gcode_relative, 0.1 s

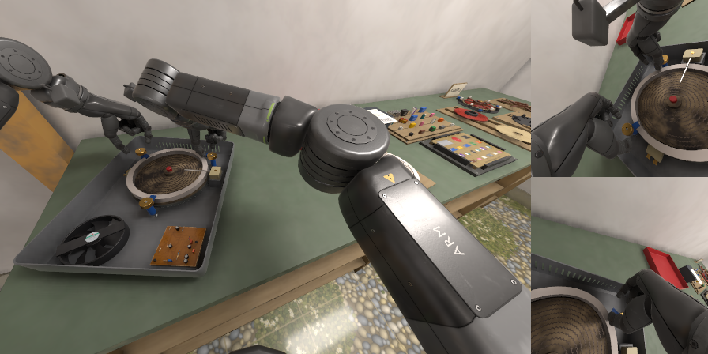R 681 48 70, 0 0 -100, 86 -52 0, 18, tips 17 24 124, 15 70 126, 6 44 74, -10 41 66, -22 39 60. L 696 231 91, -1 0 -100, -72 70 0, 27, tips 15 -18 125, 15 -76 126, 6 -44 75, -10 -40 66, -21 -39 59. Base. Head -12 28. Camera 239 -16 385, 69 -18 -70, -19 -98 6

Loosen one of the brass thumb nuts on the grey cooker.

T1 G91 G1 X1.5 Y-4.1 Z0.1 A0.1 B0.0 C-4.3 S17.5
T1 M100 (thumb) -1.4 0.5 -0.1
T2 G91 G1 X0.0 Y0.0 Z0.0 A0.0 B0.0 C0.0 S26.5
